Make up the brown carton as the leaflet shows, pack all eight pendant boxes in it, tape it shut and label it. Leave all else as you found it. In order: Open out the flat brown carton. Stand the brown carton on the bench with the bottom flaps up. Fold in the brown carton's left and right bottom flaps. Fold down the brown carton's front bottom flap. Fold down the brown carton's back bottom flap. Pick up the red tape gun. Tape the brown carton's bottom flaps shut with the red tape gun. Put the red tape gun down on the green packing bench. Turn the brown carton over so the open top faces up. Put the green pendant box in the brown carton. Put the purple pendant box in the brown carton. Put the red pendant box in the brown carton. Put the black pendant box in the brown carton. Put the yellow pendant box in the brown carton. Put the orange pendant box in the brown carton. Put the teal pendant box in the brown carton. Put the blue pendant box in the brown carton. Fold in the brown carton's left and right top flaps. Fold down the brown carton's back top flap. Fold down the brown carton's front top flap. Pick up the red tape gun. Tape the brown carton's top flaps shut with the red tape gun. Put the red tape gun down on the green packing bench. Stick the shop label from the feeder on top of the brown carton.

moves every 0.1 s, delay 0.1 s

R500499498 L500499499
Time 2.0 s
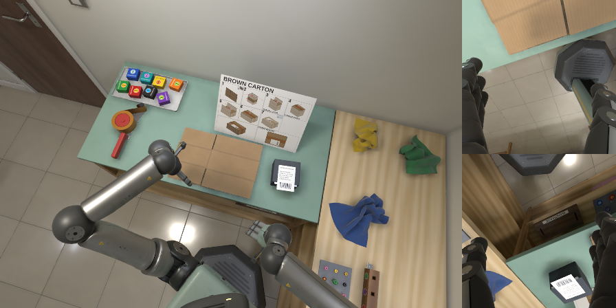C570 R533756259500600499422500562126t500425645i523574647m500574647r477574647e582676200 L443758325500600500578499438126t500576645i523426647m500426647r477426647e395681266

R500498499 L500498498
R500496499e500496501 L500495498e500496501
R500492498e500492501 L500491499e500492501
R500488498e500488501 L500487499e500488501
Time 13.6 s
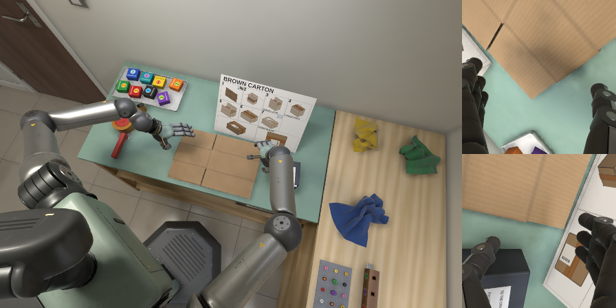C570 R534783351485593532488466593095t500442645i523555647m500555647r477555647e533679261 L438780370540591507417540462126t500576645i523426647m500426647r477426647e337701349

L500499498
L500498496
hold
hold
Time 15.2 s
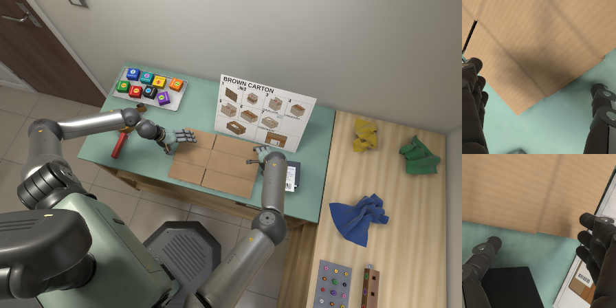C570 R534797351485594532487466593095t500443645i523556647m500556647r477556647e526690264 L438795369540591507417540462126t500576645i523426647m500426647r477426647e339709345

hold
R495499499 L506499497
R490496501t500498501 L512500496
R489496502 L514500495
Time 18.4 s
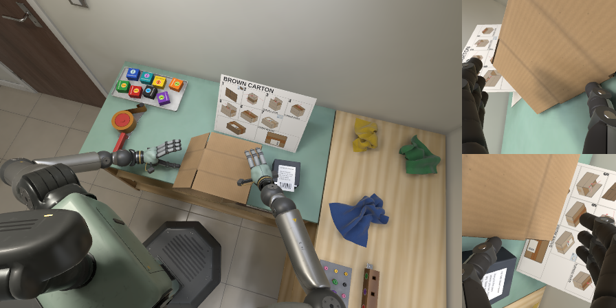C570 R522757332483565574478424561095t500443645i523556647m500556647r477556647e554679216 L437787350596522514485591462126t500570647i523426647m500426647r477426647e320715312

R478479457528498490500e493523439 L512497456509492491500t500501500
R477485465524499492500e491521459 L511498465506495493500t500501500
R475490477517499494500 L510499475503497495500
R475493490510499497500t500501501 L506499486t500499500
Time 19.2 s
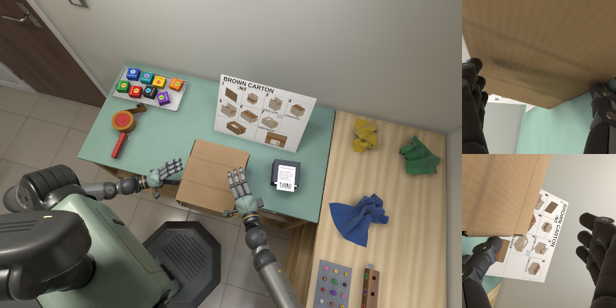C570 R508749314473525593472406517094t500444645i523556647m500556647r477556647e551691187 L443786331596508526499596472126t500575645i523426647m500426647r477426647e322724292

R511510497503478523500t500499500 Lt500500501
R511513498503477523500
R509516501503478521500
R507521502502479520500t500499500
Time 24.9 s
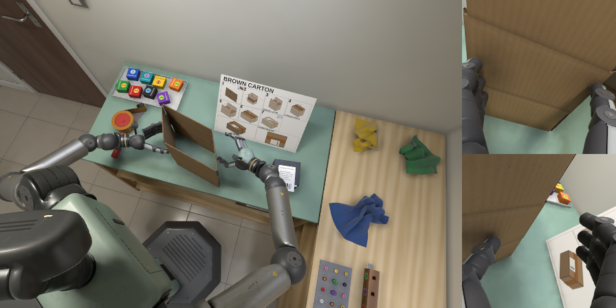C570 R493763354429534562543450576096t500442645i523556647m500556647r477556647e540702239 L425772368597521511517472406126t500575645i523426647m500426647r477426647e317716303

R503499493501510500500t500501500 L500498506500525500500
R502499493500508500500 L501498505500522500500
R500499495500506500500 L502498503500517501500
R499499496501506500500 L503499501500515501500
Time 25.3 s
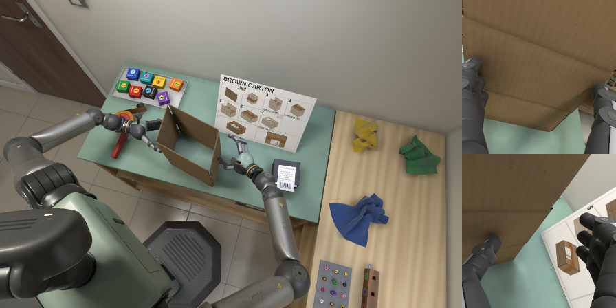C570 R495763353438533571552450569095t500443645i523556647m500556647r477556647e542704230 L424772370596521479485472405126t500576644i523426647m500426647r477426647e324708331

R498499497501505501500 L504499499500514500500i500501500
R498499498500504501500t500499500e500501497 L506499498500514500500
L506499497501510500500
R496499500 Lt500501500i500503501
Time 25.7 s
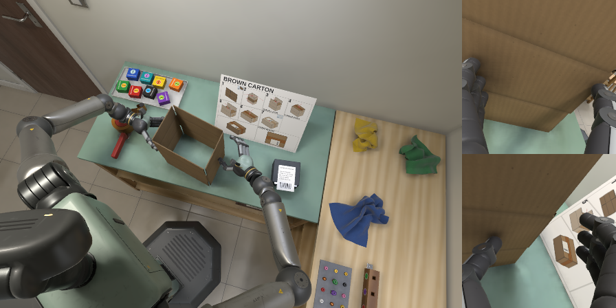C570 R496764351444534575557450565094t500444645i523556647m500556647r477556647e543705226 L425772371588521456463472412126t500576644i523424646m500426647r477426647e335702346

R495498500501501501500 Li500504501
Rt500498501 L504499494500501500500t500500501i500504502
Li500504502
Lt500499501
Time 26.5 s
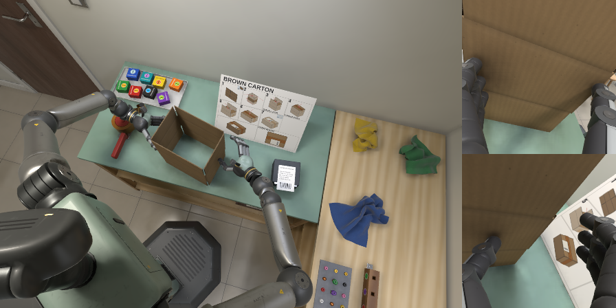C570 R496763351444534576557450565097t500442645i523557647m500557647r477557647e543705226 L424772372586521453460472413126t500576645i523427646m500427647r477427647e338701349

R520499489t500487499i500511500m500511500r500511500 L483499506t500489500i500510500m500510500r500510500
R521495487505498493500i500512500m500512500r500511500 L485499506t500491500i500511500m500511500r500511500
R520489487513493483500t500495500 L494499503501500500500t500493500i500511500m500511500r500511500
R523484483520488474500e513477490 L499498501502501501500t500494499i500511500m500511500r500511500
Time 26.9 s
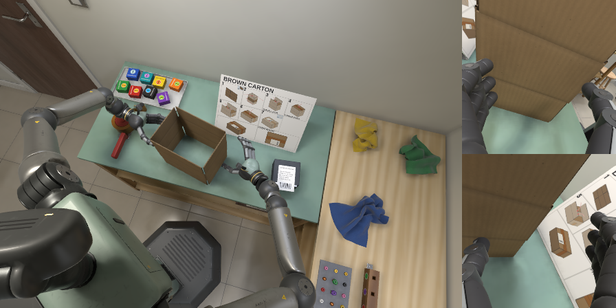C570 R503763347445534576555445563126t500427645i523571647m500571647r477571647e545703222 L419772375586521453459472413105t500563646i523440647m500440647r477440647e339699351

R529483475524485467500 L501498500502501501500t500494499i500511500m500511500r500511500
R534481468526483463500 L501497501502500500500t500493499i500511500m500511500r500511500
R536482463527483463500 L501498500502500500500t500492500i500512500m500511500r500511500
R538483460527483463500 L500498500t500491500i500512500m500511500r500511500
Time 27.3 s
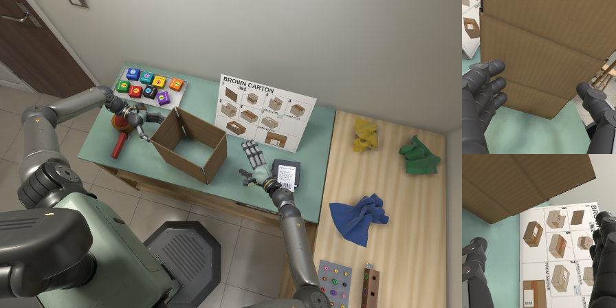C570 R515756338445533576508411545126t500424645i523575647m500575647r477574647e551692214 L419772376585523453459474413085t500556645i523453646m500453647r477453647e339698352

R538485458526483463500e508473472 L500498500502501500500t500490500i500510500m500511500r500511500
R539485457527483463500e506472474 L500498501t500490500i500505500m500505500r500505500
R540487456527482463500 L501498502502500501500t500490500i500504500m500504500r500504500
R540488456527482462500 L501498501502500501500t500490500i500502500
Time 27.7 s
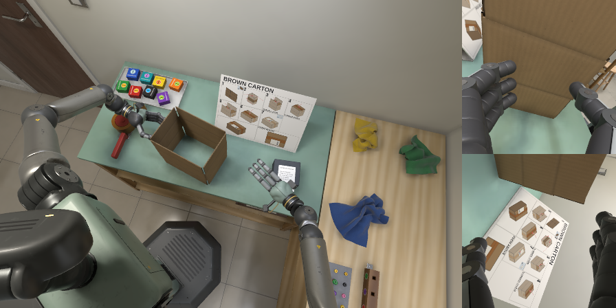C570 R530750322444534576457410508126t500424645i523575647m500575647r477574647e555680200 L419771377585524453458476412065t500548645i523464647m500464647r477464647e340697353

R538489457527483463500 L500498501t500500499i500501500
R536489459527483463500 L500498501502500500500t500486498i500508499m500509499r500509499
R534490462527483464500e497495480 L501498500t500498500i500501500m500501500r500501500
R532491467527483464500e497498483 L500498500501501500500t500496500i500499500
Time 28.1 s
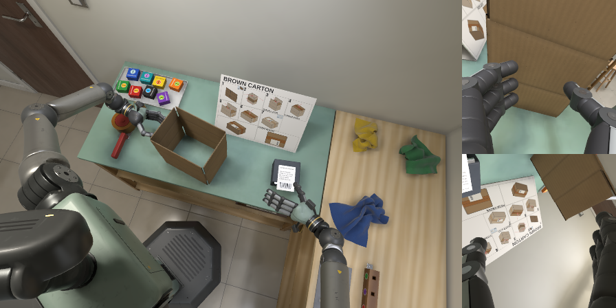C570 R549744301444534576418462457126t500424645i523574647m500574647r477574647e555671189 L419771378585526453458478412053t500539645i523468646m500468647r477468647e340696353

R530493468527483463500e498496488 L500498501501501500500
R527492474527483463500e498497493 L500498502502500500500m500498500r500498500
R524493479527483463500e499498498 L500498501502500500500
R519494486527483464500e501499502 L500498501
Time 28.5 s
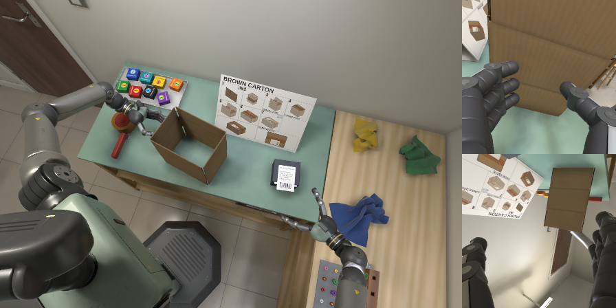C570 R563741288444534575431530435126t500424645i523574647m500574647r477574647e554670182 L419771379584527453457480412049t500535645i523467646m500468647r477468647e340696354

R515495491527483464500e500502505 L500499501501501501500
R511495496524485468500e501501506 L500498501502501501500
R508496500520488473500e502500507 L500498501
R504497501513492483500 L499499500501500500500
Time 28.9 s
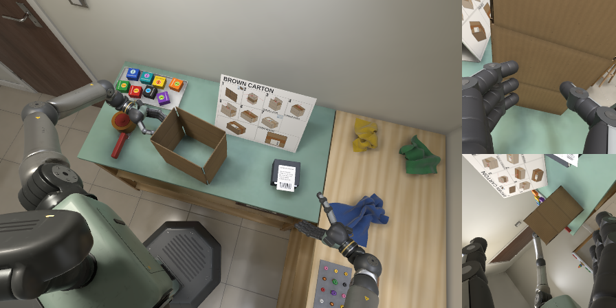C570 R570739284443534575477581446126t500424645i523574647m500574647r477574647e554669183 L419770380583529453457482412050t500535645i523467646m500467647r477467647e341695354

R501498499505497493500
hold
hold
hold
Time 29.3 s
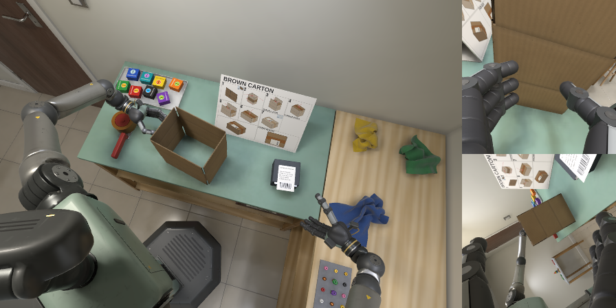C570 R572738284443534575494589455126t500424645i523574647m500574647r477574647e554669184 L419770381583529453457482412050t500535645i523467646m500467647r477467647e340695354

hold
R499498499 L500498499
R499493499e500496502 L500493499e501492501
R499485499e500488502 L499485499e501484501
R499480499e500482502 L499479498e501481500
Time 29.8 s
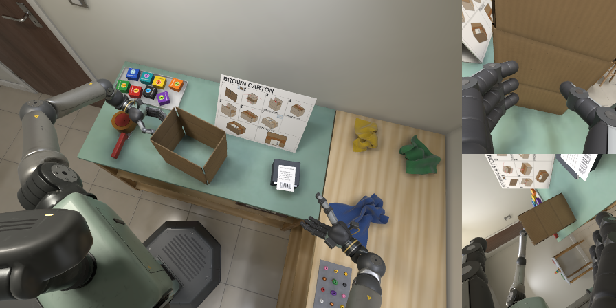C570 R572736284443534575493589454126t500424645i523574647m500574647r477574647e554668184 L419768381583529453457482412050t500535645i523467646m500467647r477467647e340693354

R499480498e500482503 L500479498e502482500
R499483498e501485503 L500483498e503484501
R500491499 L500491499e503491501
hold
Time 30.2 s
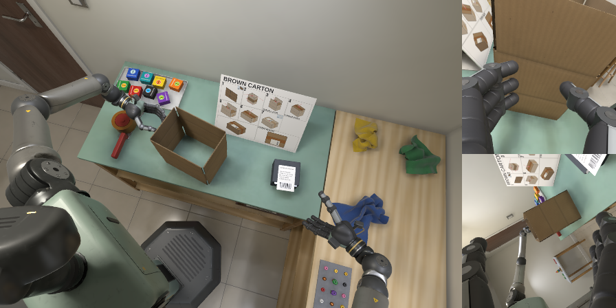C570 R571728284443534575493589454126t500424645i523574647m500574647r477574647e554659184 L419760381583529453457482412050t500535645i523467646m500467647r477467647e340685354

L500499499
hold
hold
hold
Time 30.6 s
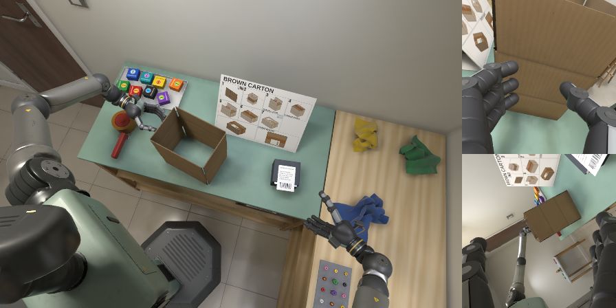C570 R572729284443534575493589454126t500424645i523574647m500574647r477574647e554659184 L419760381583529453457482412050t500535645i523467646m500467647r477467647e340684354

B498500505
B495502516
B490503530
B486505543
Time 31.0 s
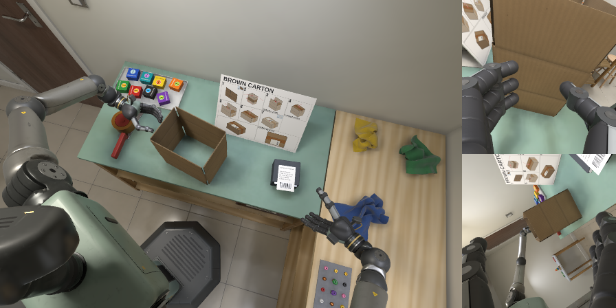C570 R569729288441534573494589454126t500424645i523574647m500574647r477574647e554659186 L414760380585529456460482410050t500535645i523467646m500467647r477467647e337684352

B482506554
B480507562
B478508568
B476508572
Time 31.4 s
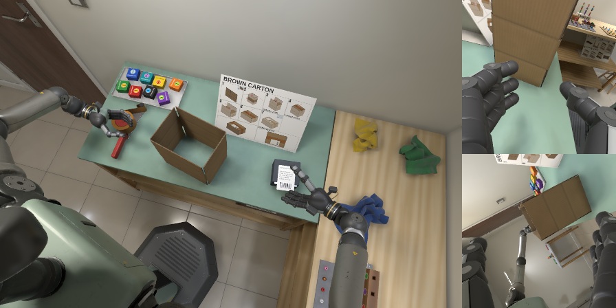C570 R549728310429534562503589454126t500424645i523574647m500574647r477574647e553659205 L380760374591529471476482405050t500535645i523467646m500467647r477467647e312684335

B475508574
B477507570
B478507568
B480507561
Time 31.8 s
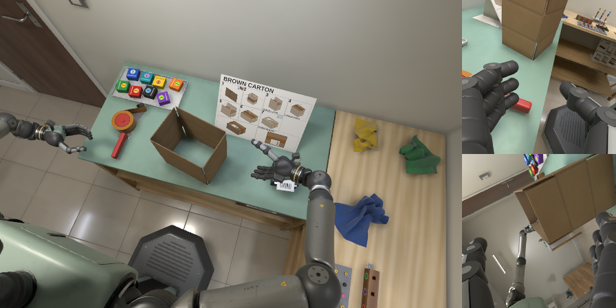C570 R518728332417534544513589456126t500424645i523574647m500574647r477574647e546659231 L340760357595529492497482402050t500535645i523467646m500467647r477467647e282684304

R501500499 B483506552
B487504541
B491503529
B496502515
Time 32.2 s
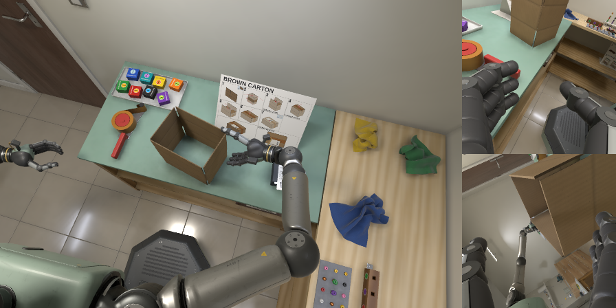C570 R495728343412534532520589458126t500424645i523574647m500574647r477574647e537659249 L315760341596529506512482402050t500535645i523467646m500467647r477467647e265684277

hold
hold
hold
hold
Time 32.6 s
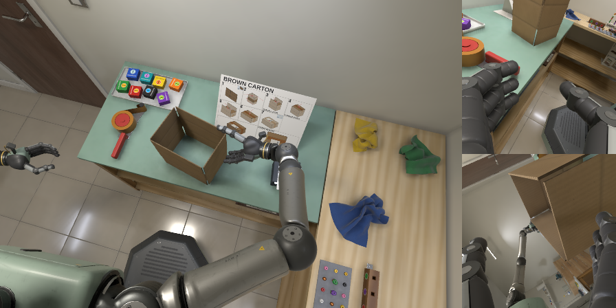C570 R494729344411534530520589458126t500424645i523574647m500574647r477574647e535659251 L314760339595529508514482403050t500535645i523467646m500467647r477467647e263685273

hold
R499498498502499499500 L503491507509507506500
R499499499504499499500 L510482517517514512500
R499500500505499499500 L528475522523520513500
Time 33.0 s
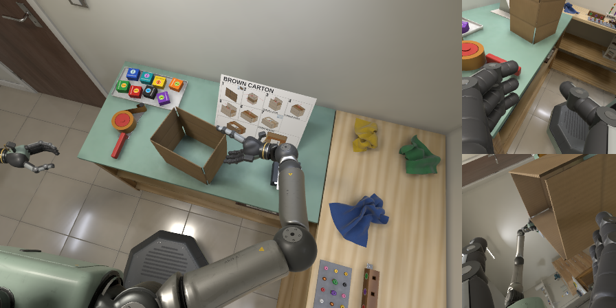C570 R493728344411534530521589460126t500424645i523574647m500574647r477574647e535659251 L314758342594534504507492401050t500535645i523467646m500467647r477467647e263683275

R500500499504498498500 L546473519525525512500
R500499498504498498500 L557473514524527509500
R499499498505498499500 L562475509522527505500
R499499498505498499500 L564478505520525502500
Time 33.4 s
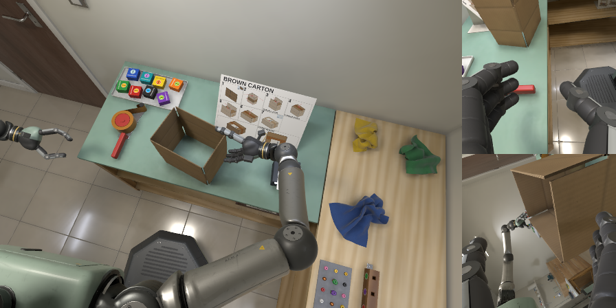C570 R493729344411534530524591467126t500424645i523574647m500574647r477574647e535658251 L335748349586550486470526408050t500535645i523467646m500467647r477467647e267676288

R498498498505498498500 L567479503520525501500
R498498498504499498500e499501499 L566482502520525500500
R499498499504499498500 L567484502520525498500
R499499499504499499500 L566486503519524498500
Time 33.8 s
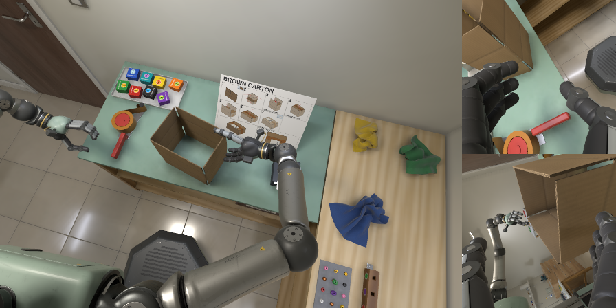C570 R492728344411534531527593474126t500424645i523574647m500574647r477574647e535658251 L364740351576557470439550439050t500535645i523467646m500467647r477467647e279675302

R498499499504498499500e501504500 L567488504520525498500
R498499498504498499500 L568491506522527498500
R500499498504499499500 L567494507523528498500
R499499498504499498500 L568496509525530498500
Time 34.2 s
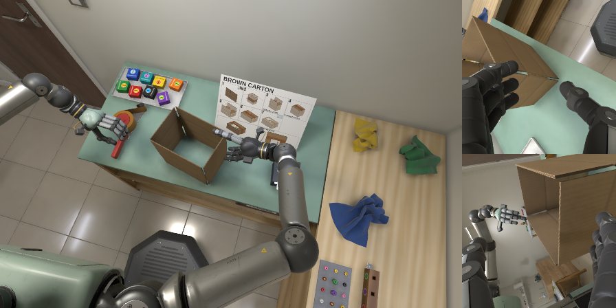C570 R492728344411534530529594480126t500424645i523574647m500574647r477574647e536659250 L393736354564566461425564485050t500535645i523467646m500467647r477467647e301671318

R498498498504498498500 L565499512525531498500
R497498498504498499500 L553503513523528499500
R497498499504499499500 L539505512520523500500
L519503508512513500500
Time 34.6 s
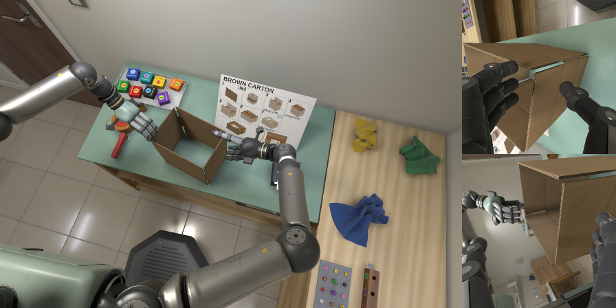C570 R492729344411534531531594487126t500424645i523574647m500574647r477574647e536659250 L419737360548579462432561541050t500535645i523467646m500467647r477467647e335661329

R497497498501500499500
hold
L497499498
hold
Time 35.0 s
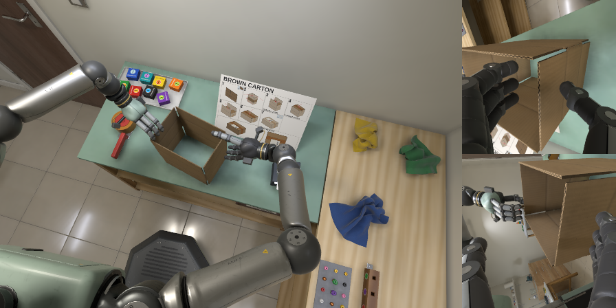C570 R491728344411534531532594488126t500424645i523574647m500574647r477574647e536658249 L422737361545581464435558550050t500535645i523467646m500467647r477467647e344658329

hold
R492500509500499500500 L509500495
R483499517500498500500 L517500493500499500500
R481499516500499499500 L517500492501499500500
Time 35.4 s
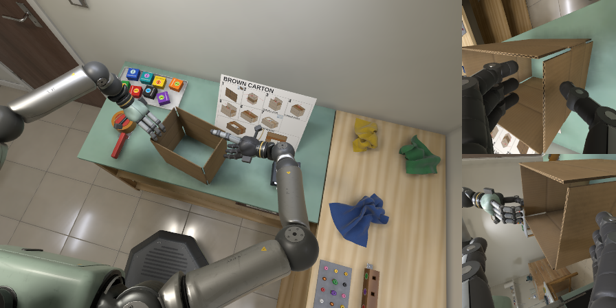C570 R489728347411534530532594489126t500424645i523574647m500574647r477574647e535659251 L425737360545581464435558549050t500535645i523467646m500467647r477467647e345659328

R485499509500501498500 L512500492
R490497503 L506499493501500500500
Ri500499500 L502499495
Ri500498500
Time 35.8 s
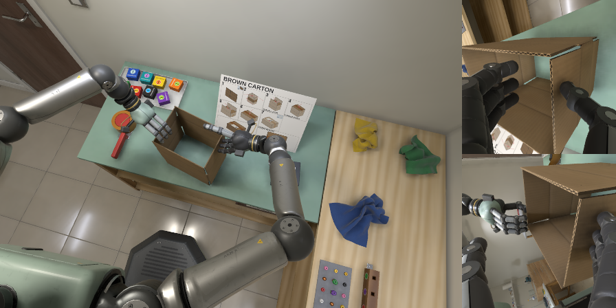C570 R484728351412536530534593488126t500424645i523576646m500574647r477574647e533658256 L430738358545582465435557550050t500535645i523467646m500467647r477467647e347659328

R499499499i500497500
Lt500499501
hold
R497499499i500497501 L497499498
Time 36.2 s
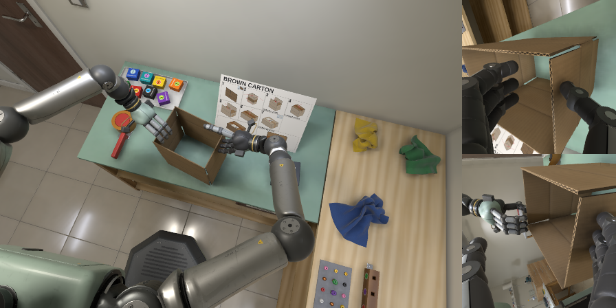C570 R485728351412536530534593488126t500424645i523575646m500574647r477574647e533658256 L430738358545582465435557549050t500535645i523467646m500467647r477467647e348660328

R495499499 L496499498t500499500
L496499498
Ri500497502
Lt500499500
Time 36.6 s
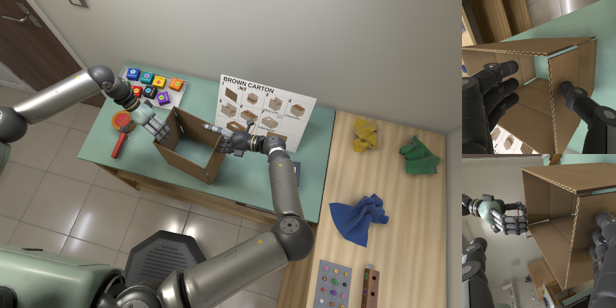C570 R484728351412536530534593488126t500424645i523574646m500574647r477574647e533658256 L429738358545582465435557550050t500535645i523467646m500467647r477467647e347660328

hold
R497499500500501499500i500498501 L500500498i500501501m500502500r500502500
R489500504498502496500 L506503495501500502500i500505501m500506500r500506500
R480502509497503492500 L512507491502500503500i500508500m500509500r500509500
R473508514495504487500 L516513489504500504500i500511500m500511500r500511500
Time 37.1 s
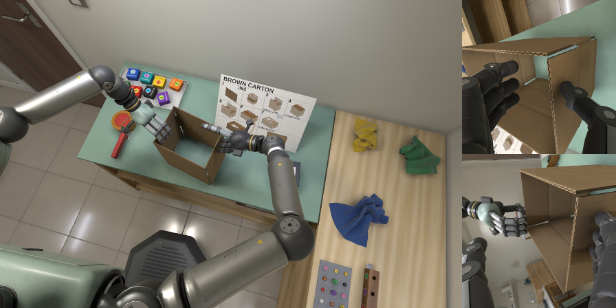C570 R482729352413539531536592487126t500424645i523573647m500575647r477574647e533657256 L431738358544583466434556550048t500535645i523468647m500469647r477469647e348660328

R468515517493505483500e488494522 L518519488505500505500i500511500m500507500r500507500
R468521517492505480500m500499500r500499500e485499525 L515524489504500506500t500493499i500501499m500501499r500501499
R472526515491504479500i500501500e479494533 L512527490504500506500t500490499i500501499m500501499r500501499
R478527513492503480500i500501499m500499499e474493536 L509529493504500506500t500490499i500500499m500502499r500502499
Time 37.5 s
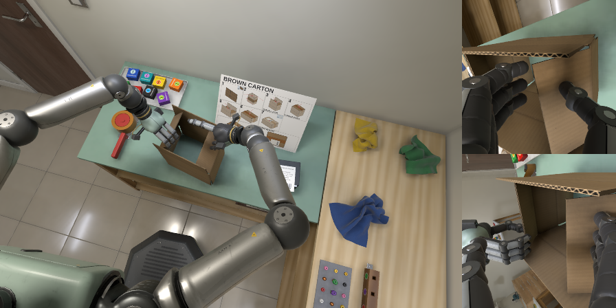C570 R471735358428561531556579475126t500424645i523572647m500574647r477575647e529652264 L437745355537588472429547553037t500533645i523479647m500478647r477478647e355661327

R484525510493503483500i500501499e477498530 L504527496503500505500t500492499i500502499
R488520507495503488500i500501499r500498501e481503523 L502520497503500503500t500494499i500504499m500504499r500504499
R491516503496502491500m500501500r500496502e486505517 L501515497502501502500t500496499i500505499m500504499r500504499
R492512503495503490500i500501500r500494502 L500509497t500496500m500505499r500505499
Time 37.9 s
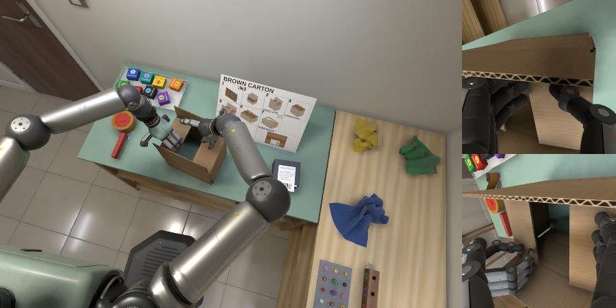C570 R465744363449582525574557464126t500424645i523573647m500573646r477578645e519648277 L439754354530593477426538555023t500521642i523479646m500480646r477480646e361664325

R491513504494504486500r500493502 Lt500497501i500504500m500504500r500504500
R490516505493504483500r500493502 Lt500497501i500504500m500504500r500504500
R490517507492505481500r500495502e457502533 Lt500496500i500505499m500504499r500504499
R491518507491505480500r500500501e450509534 L498502498t500495499i500505499m500505499r500505499
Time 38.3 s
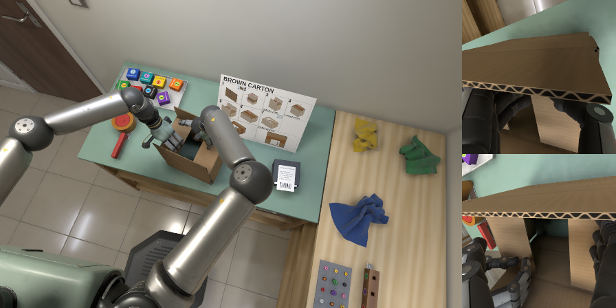C570 R463750364468593518582536455126t500424645i523574647m500574646r477572647e508646287 L440756353529593478426536556012t500515641i523484645m500485645r477485645e362665325

R493517505491505481500r500501500e446511531 Lt500507505i500496502m500496502r500496502
R496513503493504485500e454514523 Lt500510505i500495502m500495502r500495502
R497510501495503489500e465517516 L496496499499499500500t500512506
R498506500498502494500 L475476509497494499500t500512505
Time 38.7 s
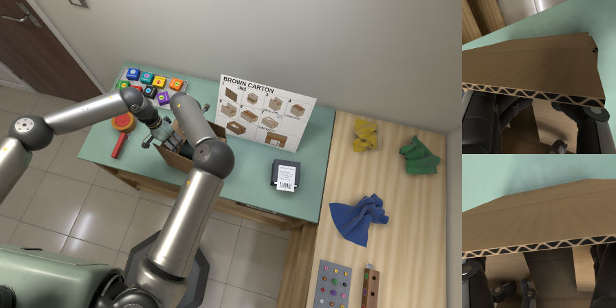C570 R461757367497600506584506447126t500424645i523574647m500574646r477575646e487649300 L440757353529593477426537556011t500513642i523484646m500484646r477484646e362665325

L456458517494489498500
Rr500499501 L455463514490484496500t500501500e451488507
L465478507487479494500t500497498e454501504
R499503498t500501501r500498501 L471487503485477494500
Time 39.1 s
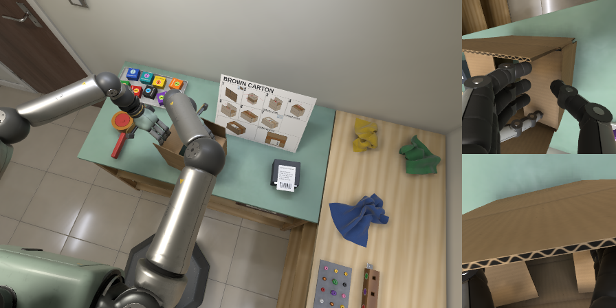C570 R461758367502600504584501445126t500424644i523574647m500574646r477575646e483651302 L426744359536590475420543541023t500524647i523482647m500482646r477482646e345660328

L473489502485477494500
Rr500497501 L480490498486477494500
Rt500501500 L486491495486477495500
L489492494486477495500
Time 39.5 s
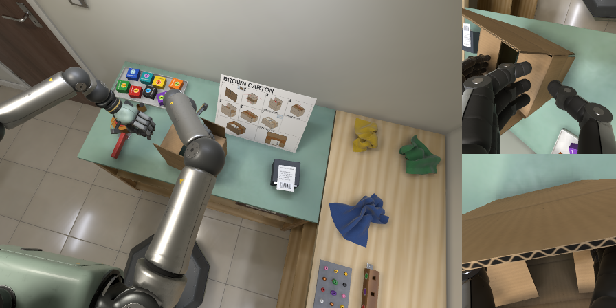C570 R461758367502600504584501445126t500424645i523574647m500574646r477575646e483651301 L415738359553580472417556500020t500520645i523482647m500482646r477482646e324667327

L490492494486477494500
Rm500499501r500497502 L491493493486477494500
Rr500496502 L493493491486477494500
L494493491486477494500
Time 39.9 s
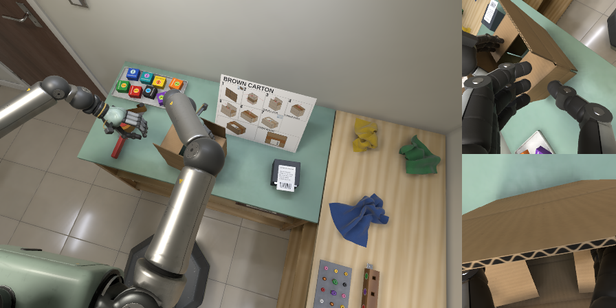C570 R461758367502600504584501445126t500424645i523574647m500574646r477575646e483651301 L411735357568570478429558460019t500520645i523482647m500482646r477482646e308676321

L496493490486477494500
L503495485486477494500
L510496480486477494500e480520479
Rm500499500r500496501 L514497478486477494500e484519480
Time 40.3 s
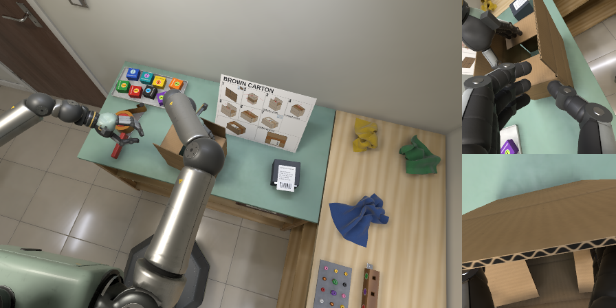C570 R461758367502600504584501445126t500424645i523574647m500574647r477575647e483651301 L410732353580560491454550427019t500520645i523482647m500482646r477482646e295686311

L515497478486477494500e488519481
Rr500496501 L515497477486477494500
L515497477487477494500
L515497477487477494500
